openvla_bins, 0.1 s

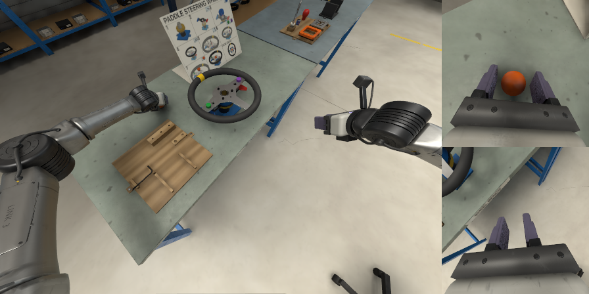R 330 -81 470, -13 -21 97, 98 -19 9, 29. L -302 -227 716, -8 -27 96, 99 -12 5, 62. Base. Head 0 63. Camera 566, 0 -45 -89

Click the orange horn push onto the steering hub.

128 128 128 128 128 128 79 128 128 128 128 128 128 60 128 128 128 128 128
